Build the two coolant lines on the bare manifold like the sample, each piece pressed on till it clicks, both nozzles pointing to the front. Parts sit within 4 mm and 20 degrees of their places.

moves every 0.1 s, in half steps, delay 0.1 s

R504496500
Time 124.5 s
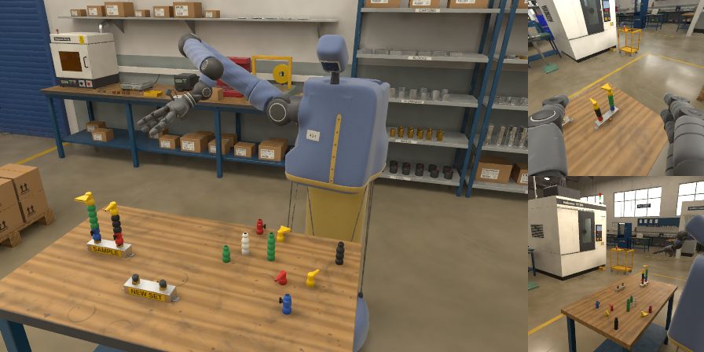C523 R391607612425546452452512587152t500408677i515590678m485590678e414540748

R504494500
R504486502e493512509
R504476502e491502509
R504466502e491490509
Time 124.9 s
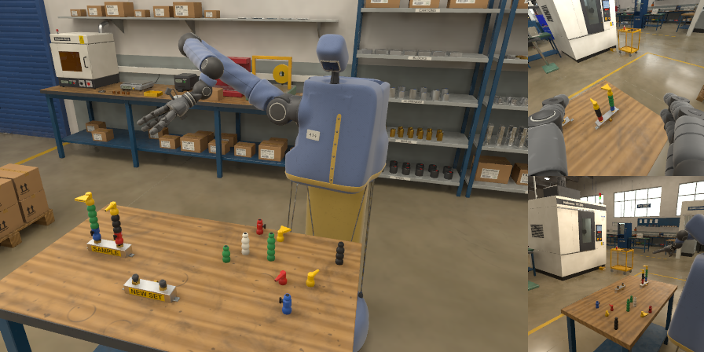C523 R391605612425546452452512587152t500408677i515590678m485590678e414540748

R504460500e491482509
R504450500e493476511
R504440502e495472512
R504440502e495472512
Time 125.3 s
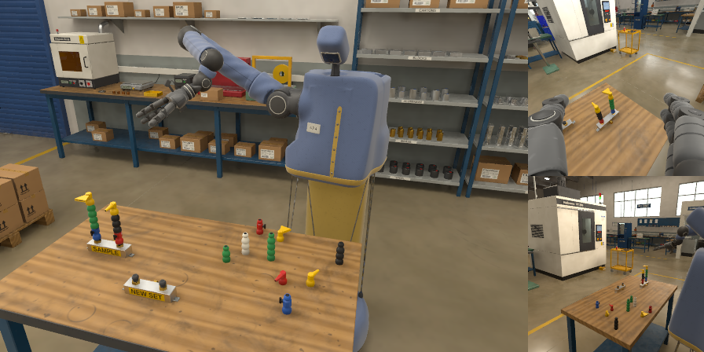C523 R391597612425546452452512587152t500408677i515590678m485590678e414532748

R504446502e493474511
R504452500e493476509
R504454500e491478509
R504454500e491478509
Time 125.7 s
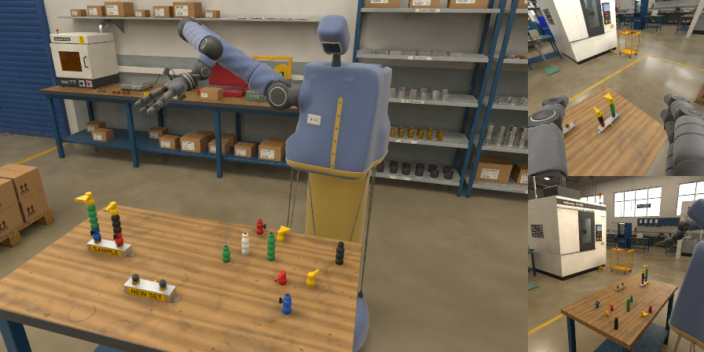C523 R391586612425546452452512587152t500408677i515590678m485590678e415522748

R506454502e491478509
R504450502e493476511
R504452502e491478509
R504452500e491478509
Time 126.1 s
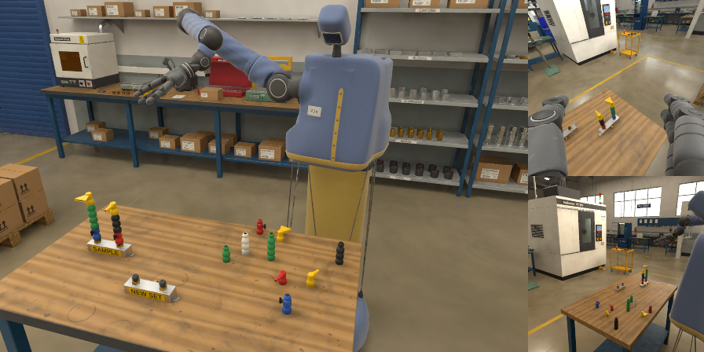C523 R391576612425546452452512587152t500408677i515590678m485590678e415512748

R506454500e491478509
R504452502e493478511
R504452502e491478511
R504454502e491478509
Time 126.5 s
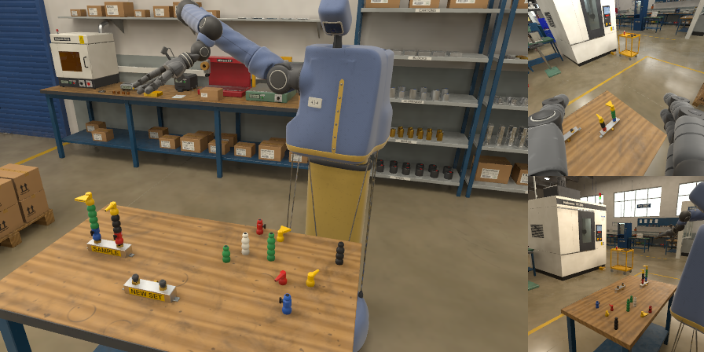C523 R391567612425546452452512587152t500408677i515590678m485590678e415503748

R504452500e491478509
R506452500e491480511
R506452502e491480511
R504454502e491480511
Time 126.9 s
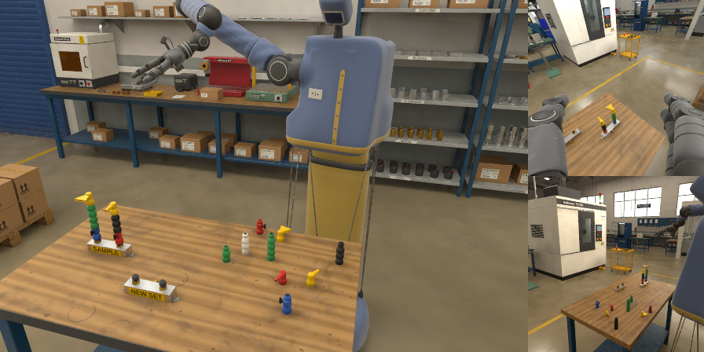C523 R391558612425547452452512587152t500408677i515590678m485590678e415494748

R504456502e491480509
R504458500e491482509
R504462500e489484509
R504470502e486492507
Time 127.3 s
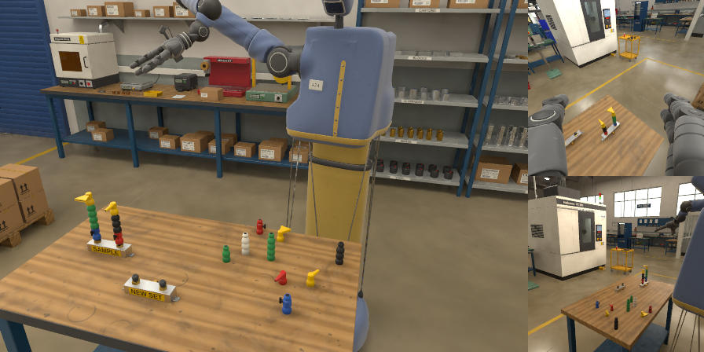C523 R391549612425546452452512587152t500408677i515590678m485590678e415484748

R506480502
hold
hold
hold
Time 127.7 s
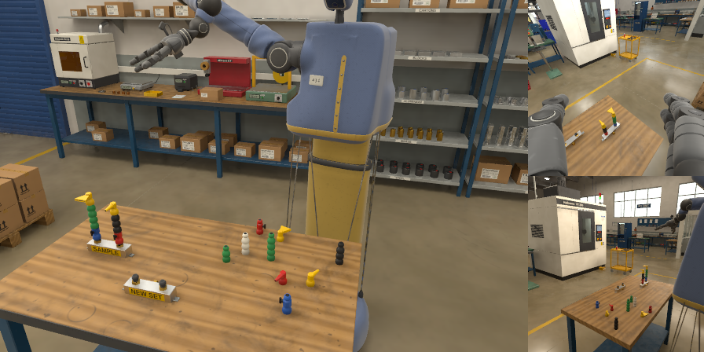C523 R391547612425547452452512587152t500408677i515590678m485590678e414480748

hold
R499512508491508491500t500502500i500498500m500498500e503508520
R493532517482516477500t500511500i500489500m500489500e516496531
R490552527471526464500t500512500i500488500m500488500e525488538
R490568533465532455500t500510499i500489499m500489499e515512541
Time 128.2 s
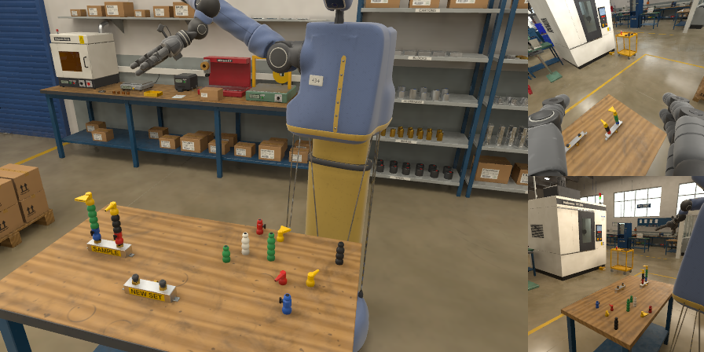C523 R390551614426549454458521588151t500412677i515586679m485586679e417477749

R492580533462538449500t500508499i500490499m500490499
R494586531462540447500t500507500i500489500m500489500
R500592526462544445500t500506500i500488500m500488500
R507590519464544445500t500506500i500488500m500488500
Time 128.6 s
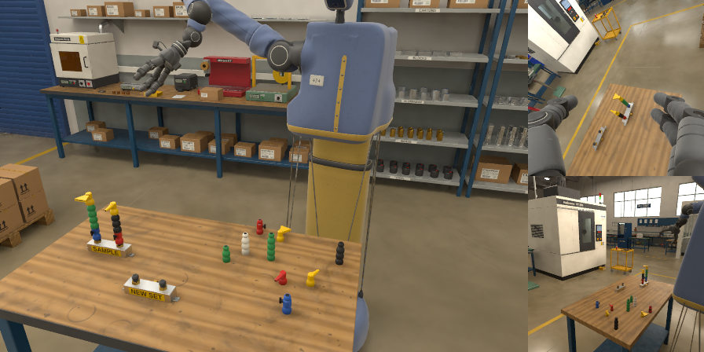C523 R388567620434562457495554584123t500425677i515571678m485571678e416483756

R517586515466546446500t500507500i500488500m500488500
R525586510468546448500t500508500i500488500m500488500
R533588506470548446500t500509500i500488500m500488500
R536588501470548444500t500509500i500489500m500489500
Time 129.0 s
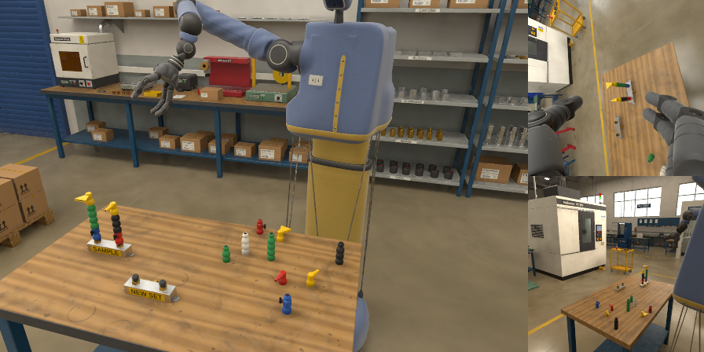C523 R390587624447575459544565562100t500433677i515556678m485556678e410500761

R540588497472548444500t500509500i500495500m500495500
R546588495476550446500t500509500i500497500m500497500
R551586490480550445500t500509500
R559584486482550443500t500499500i500498500m500498500
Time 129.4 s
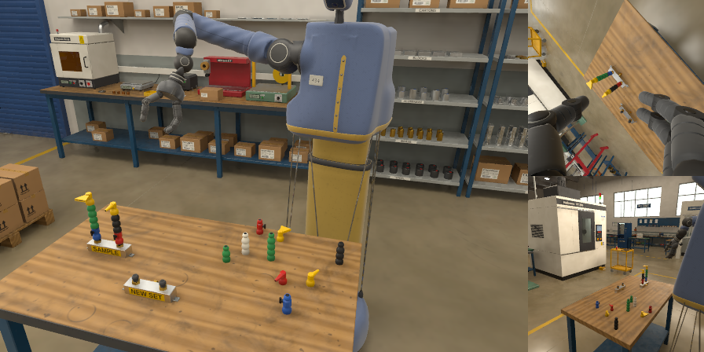C523 R398607623465584458584548526080t500444677i515547678m485547678e406515762

R565580481484552443500t500509499i500490499m500490499
R569580479486552445500t500503500i500499500m500499500
R574580476490552443500t500505500
R578576474494550442500
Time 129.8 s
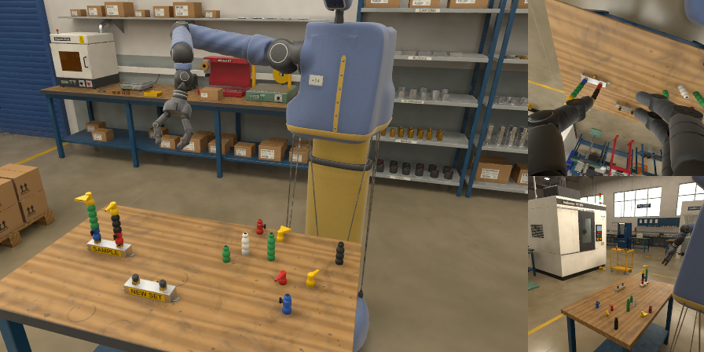C523 R411625620484589457598511486067t500452676i515541678m485541678e402529760

R584574472498550442500
R588574471502552442500
R592572473506552441500
R596570473510550443500
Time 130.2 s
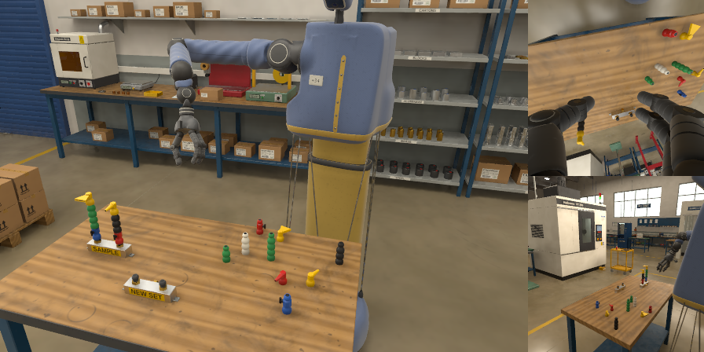C523 R428641614506590457583471451070t500453677i515545678m485545678e398548754

R598568473514550445500
R602566472518550445500
R603566476524548444500
R603566478528546446500
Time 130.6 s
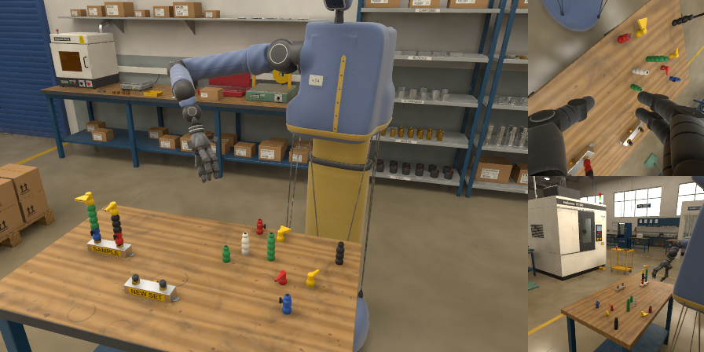C523 R449656608528587459542451424070t500453677i515545678m485545678e398574746

R607568480532548447500
R605568486536546451500
R598564491539542455500
R588560493539536461500e521572462
